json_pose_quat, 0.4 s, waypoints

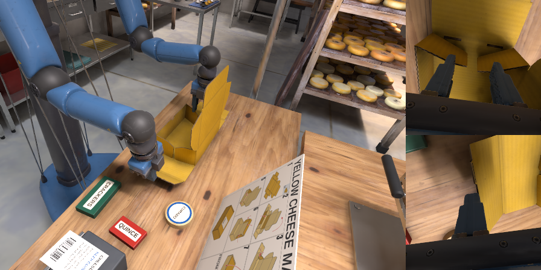R 517 -253 59, 1 22 -98, 5 97 22, 0. L 534 114 81, 0 1 -100, 100 -4 0, 53. Base. Camera 770 -689 643, -20 75 -63, 93 36 13
{"right": {"position": [0.517, -0.253, 0.059], "rotation": [0.004, 0.025, 0.993, 0.112], "gripper": 0.000}, "left": {"position": [0.534, 0.114, 0.081], "rotation": [0.001, -0.721, -0.693, -0.004], "gripper": 0.053}, "base": [0.000, 0.000, 0.000]}

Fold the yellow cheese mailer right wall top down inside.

{"right": {"position": [0.520, -0.219, 0.065], "rotation": [0.005, 0.023, 0.979, 0.200]}, "left": {"position": [0.533, 0.114, 0.070], "rotation": [0.002, -0.721, -0.693, 0.002], "gripper": 0.052}, "base": [0.000, 0.000, 0.001]}
